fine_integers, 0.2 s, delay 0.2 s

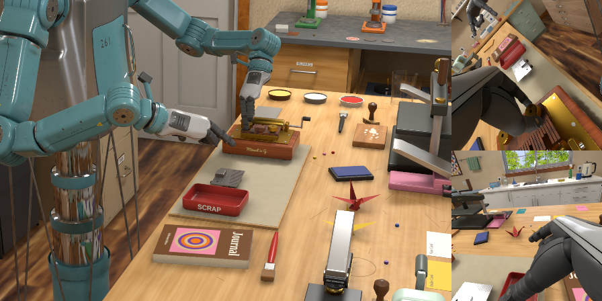R 439 -250 182, 15 74 -65, 99 -16 5, 72, tips 15 -12 123, 16 106 124, 6 44 75. L 445 138 93, 0 -1 -100, 0 100 -1, 10, tips 17 -29 125, 15 -64 126, 6 -44 72. Base. Camera 843 -1717 755, -22 90 -36, 97 25 2
43851,-25030,18193,-18599,-16296,-9041,7189,1514,-1230,12299,1558,10550,12381,622,4367,7460,44506,13822,9258,46,-31392,92,1035,1717,-2877,12490,1504,-6377,12566,648,-4445,7180,0,0,0

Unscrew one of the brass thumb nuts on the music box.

43831,-25020,18203,-18600,-16298,-9042,7154,1500,-1198,12308,1574,10563,12423,573,4299,7535,44452,13848,9282,54,-31389,83,1711,623,-2481,12491,2441,-6685,12560,645,-4439,7184,-10,7,0
